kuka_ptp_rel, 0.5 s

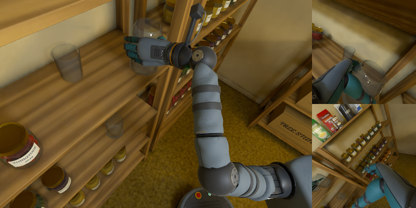R joints 129 49 -49 100 110 -91 115, 314 -70 1402, 7 91 -41, 96 -18 -23, 96, tips 15 -12 123, 21 106 124, 4 106 125, -13 107 122, -28 104 102. L joints 8 127 12 82 81 -63 116, 462 522 1338, 86 2 -51, 2 -100 0, 96, tips 14 11 123, 21 -107 124, 3 -99 125, -13 -98 122, -28 -96 107. Torso joints 707. Camera -26 600 1708, 56 -18 -81, -11 -98 14

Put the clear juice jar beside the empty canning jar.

R: PTP_REL {A1 0.04, A2 -0.34, A3 -0.16, A4 -0.39, A5 -0.18, A6 -0.01, A7 -0.13}
L: PTP_REL {A1 29.27, A2 -1.30, A3 -11.18, A4 23.99, A5 -1.83, A6 -15.59, A7 7.12}
L: GRIP(83.4)
SET_torso({t1 -1.0})
